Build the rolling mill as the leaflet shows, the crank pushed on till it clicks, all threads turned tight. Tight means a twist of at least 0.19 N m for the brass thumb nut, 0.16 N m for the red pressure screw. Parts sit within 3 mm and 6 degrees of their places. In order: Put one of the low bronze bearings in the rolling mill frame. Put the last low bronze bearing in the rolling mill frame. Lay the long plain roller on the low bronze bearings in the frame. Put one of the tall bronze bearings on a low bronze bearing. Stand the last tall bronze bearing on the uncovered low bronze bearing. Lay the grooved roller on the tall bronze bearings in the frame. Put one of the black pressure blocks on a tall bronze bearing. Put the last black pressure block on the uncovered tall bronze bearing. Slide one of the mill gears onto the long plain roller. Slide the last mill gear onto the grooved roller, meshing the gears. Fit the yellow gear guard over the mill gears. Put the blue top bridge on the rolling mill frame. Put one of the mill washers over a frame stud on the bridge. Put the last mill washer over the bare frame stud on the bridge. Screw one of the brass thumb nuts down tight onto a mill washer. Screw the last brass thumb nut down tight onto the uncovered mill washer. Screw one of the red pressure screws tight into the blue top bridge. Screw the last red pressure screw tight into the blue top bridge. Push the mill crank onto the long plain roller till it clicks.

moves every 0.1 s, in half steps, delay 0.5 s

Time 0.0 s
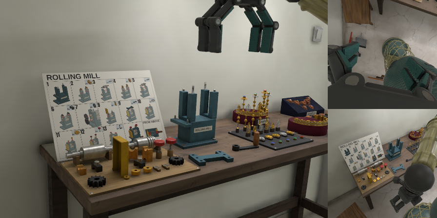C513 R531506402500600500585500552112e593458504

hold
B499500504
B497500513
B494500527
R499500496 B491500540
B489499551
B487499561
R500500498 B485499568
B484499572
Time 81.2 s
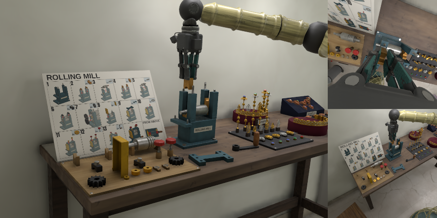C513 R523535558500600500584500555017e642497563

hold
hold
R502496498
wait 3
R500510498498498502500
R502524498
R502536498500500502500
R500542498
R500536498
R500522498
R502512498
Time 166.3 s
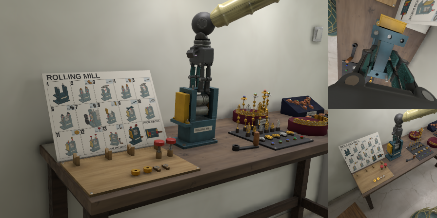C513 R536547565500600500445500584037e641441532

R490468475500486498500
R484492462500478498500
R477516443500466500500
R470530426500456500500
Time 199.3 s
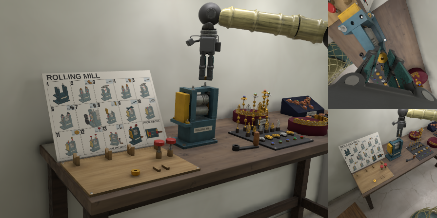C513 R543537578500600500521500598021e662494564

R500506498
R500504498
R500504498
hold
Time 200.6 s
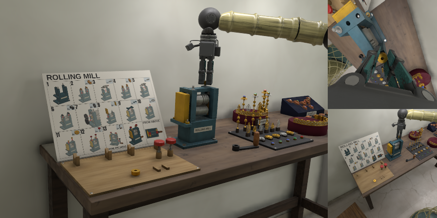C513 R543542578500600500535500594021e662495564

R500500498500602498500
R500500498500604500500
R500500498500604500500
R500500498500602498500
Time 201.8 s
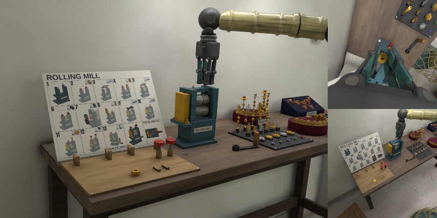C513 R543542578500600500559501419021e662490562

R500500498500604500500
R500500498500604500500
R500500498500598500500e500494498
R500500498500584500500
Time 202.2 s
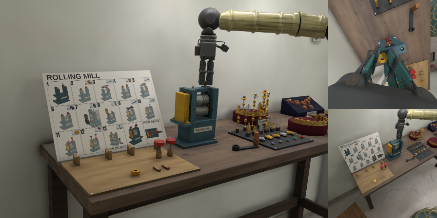C513 R543542578500600501486501401021e662488562

R500502498500564500510
R500502498500536500500
hold
hold
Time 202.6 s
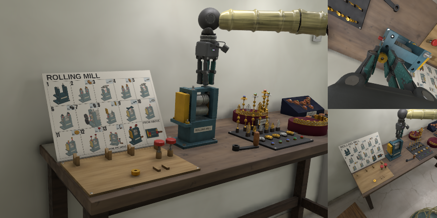C513 R543542578500600500415500447021e662485561

R500496498500490500500
R500496498500466500500
R500498498500440500500
R500500498500416500500
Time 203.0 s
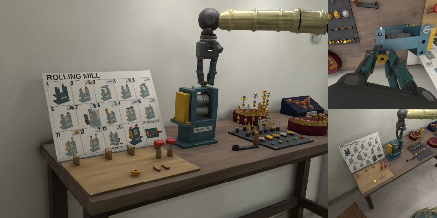C513 R543542578500600500401500483031e662484560

R500500498500402500500
R500498498500396500500
R500498498500396500500
R500498498500396500500
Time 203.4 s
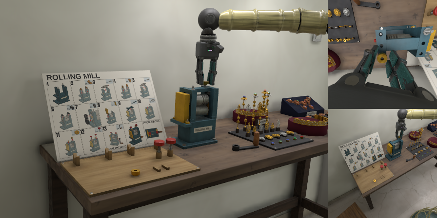C513 R543542578500600500404500472031e662484561

R500500500500396500500
R500500500500396500500
R500498498500396500500e501518506
R500498498500396500500
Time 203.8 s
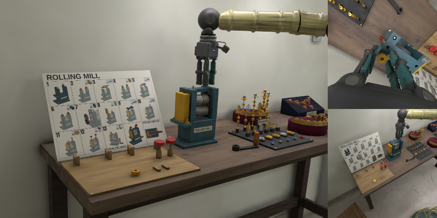C513 R543542578500600500444500417031e662487561

R500500498500396500500
R500498498500394500500
R500498498500396500500
R500500498500396500500
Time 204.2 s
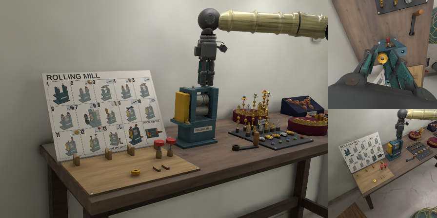C513 R542542578500600500518500402031e662489562

R500500498500394500500
R500498498500396500500
R500498498500396500500
R500498498500396500500
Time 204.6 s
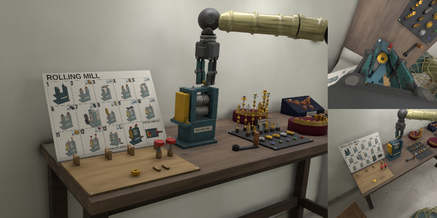C513 R543542578500600500583500444031e662492563

R500500498500396500500
R500500500500402500500
R500500500500416500500
R500498498500438500468
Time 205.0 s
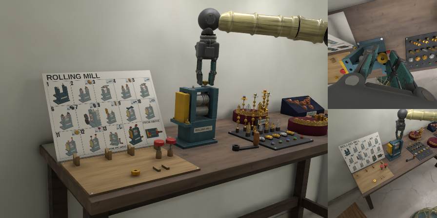C513 R542542578500600500598500518031e662493563

R500498498500470500500
R500498498500492500500
R500498498
hold
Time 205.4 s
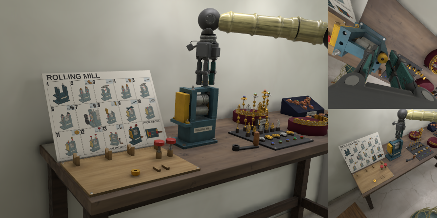C513 R542542578500600500558500581031e662495564

hold
R500498498500528500500e502508502
R500498498500558500500
R500498498500580500500
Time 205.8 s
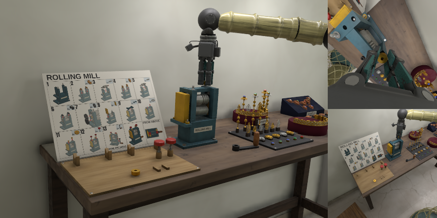C513 R543542578500600500533500594021e662495564

R500498498500596500500
R500498498500604500500
R500498498500604500500
R500498498500604500500
R500498498500604500500
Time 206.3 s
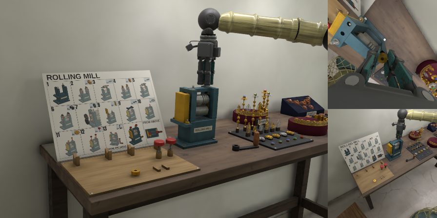C513 R543542578500600500552500585021e662496564

R500498498500604500500
R500498498500604500500
R500498498500606500500
R500498498500606500500
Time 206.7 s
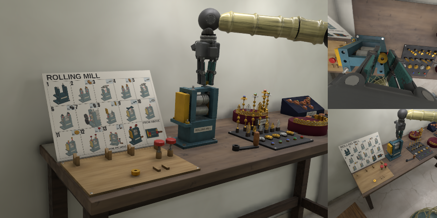C513 R543542578500600500598500518021e662493563

R500498498500604500500e498496498
R500498498500604500500
R500498498500604500500
R500498498500604500500
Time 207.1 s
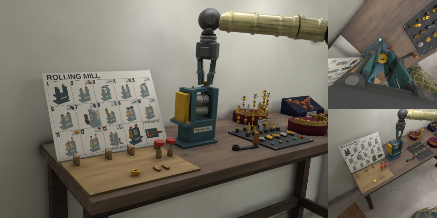C513 R543542578500600500588500452021e662492563

R500498498500606500500
R500498498500606500500
R500498498498604500500
R500498498498604500500
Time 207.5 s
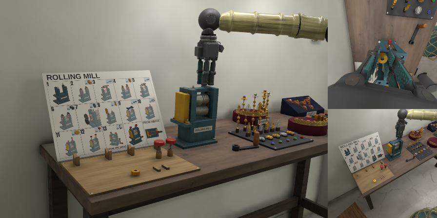C513 R543542578500600500528501404021e662490562

R500498498500600500500e500494498
R500498498500586500500
R500498498500568500510
R500498498500538500500
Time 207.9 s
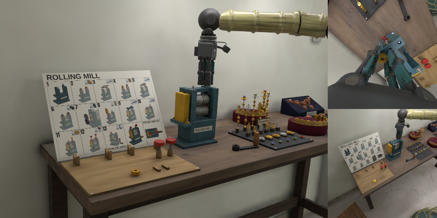C513 R543542578500600501452501412021e662487561

hold
hold
R500500498500494500500
R500498498500470500500
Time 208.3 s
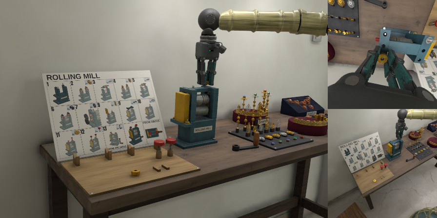C513 R543542578500600500406500466021e662485561

R500498498500442500500
R500500498500418500500
R500500498500402500500
R500498498500396500500
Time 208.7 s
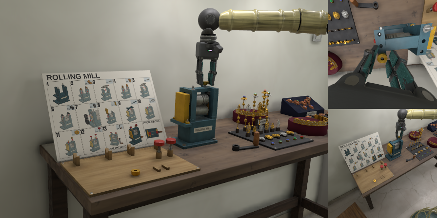C513 R543542578500600500402500482031e662484560

R500498498500396500500
R500498498500396500500
R500500500500396500500
R500500500500396500500
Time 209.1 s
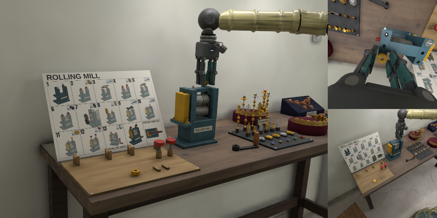C513 R543542578500600500416500446031e662486561

R500498498500396502500
R500498498500394500500
R500498498500396500500e499518506
R500500498500396500500
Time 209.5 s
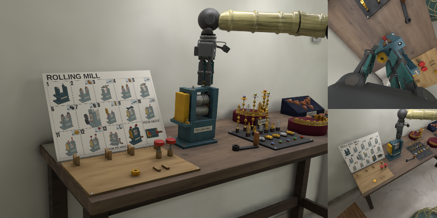C513 R542542578500600500478500402031e662488562

R500500500500396500500
R500498498500396500500
R499498496500396500500
R500500498500396500500
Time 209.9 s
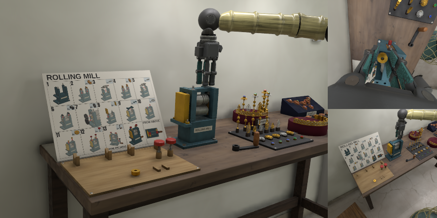C513 R543542578500600500554500416031e662490562

R500498500500394500500
R500498498500396500500
R502500498500396500500
R502500498500400500500
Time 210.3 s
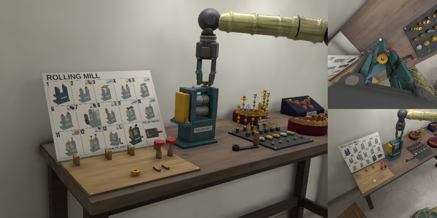C513 R542542578500600500597500477031e662493563

R500498498500414502500
R498498498500436502468
R500498498502466500500
hold
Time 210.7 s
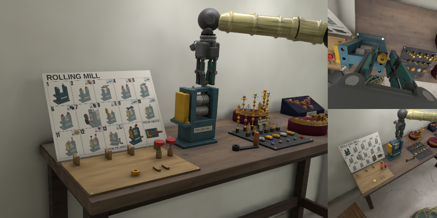C513 R542542578500600500585500553031e662494564

hold
hold
hold
hold
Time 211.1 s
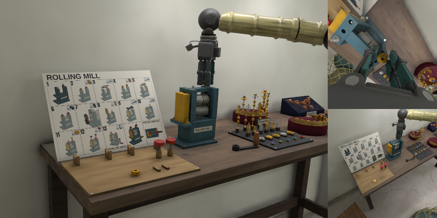C513 R542542578499600500537500593031e662495564

hold
hold
hold
R500500498500528500500
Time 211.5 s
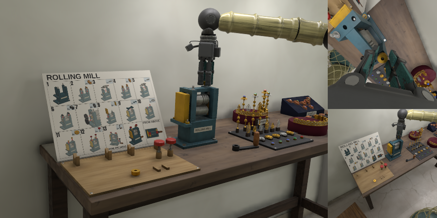C513 R543542578500600501533499595023e662495564

R500500498500558500500
R500500498500580500500
R500500498500596500500e500500500
R500500498500604500500
R500500498498604500500
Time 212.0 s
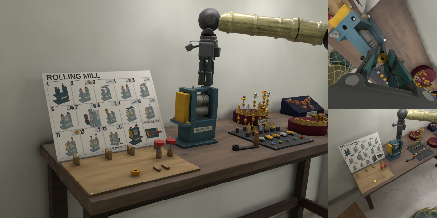C513 R543542578500600501540499592021e662495564

R500500498500604500500
R500500498500604500500
R500500498500604500500
R500500498500606500500
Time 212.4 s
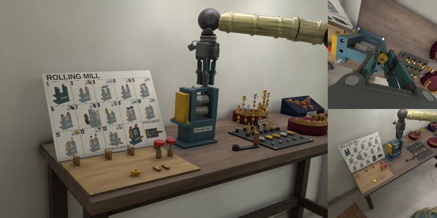C513 R543542578500600501584500554021e662494564

R500500498500604500500
R500500498500604500500
R500500498500604500500e502500500
R500500498500606500500
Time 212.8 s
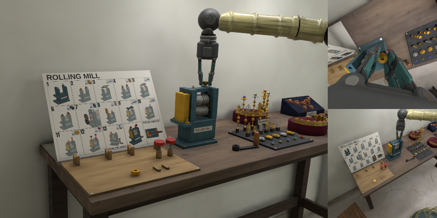C513 R543542578500600500598500479021e662493563

R500500498500606500500
R500500498500604500500
R500500498500604500500
R500500498500604500500
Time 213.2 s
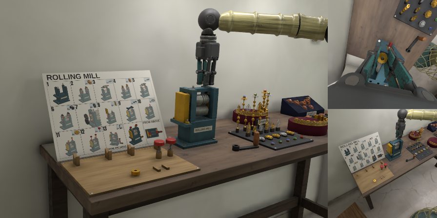C513 R543542578500600500555500416021e662490563

R500500498500604500500
R500500498500606500500
R500500498500602500500
R500500498500586500500
